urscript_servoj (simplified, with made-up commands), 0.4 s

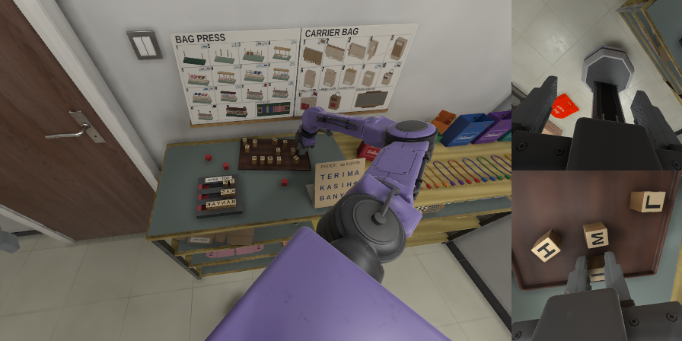R joints 97 94 59 79 -72 -68 -48, 396 -668 43, 14 -10 -98, 79 -59 17, 21. L joints 152 41 54 105 98 110 -166, 427 176 406, 0 0 -100, 0 -100 0, 94. Torso joints 776. Head -46 51. Camera 102 -55 687, 44 -45 -78, -72 -69 0
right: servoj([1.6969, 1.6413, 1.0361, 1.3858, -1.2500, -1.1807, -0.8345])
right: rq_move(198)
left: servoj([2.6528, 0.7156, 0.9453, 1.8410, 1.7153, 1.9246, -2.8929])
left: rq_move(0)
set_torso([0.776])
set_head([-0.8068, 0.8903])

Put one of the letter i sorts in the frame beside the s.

right: servoj([1.7255, 1.6748, 1.0778, 1.4219, -1.2567, -1.2621, -0.7998])
right: rq_move(255)
left: servoj([2.6540, 0.7172, 0.9451, 1.8425, 1.7150, 1.9250, -2.8930])
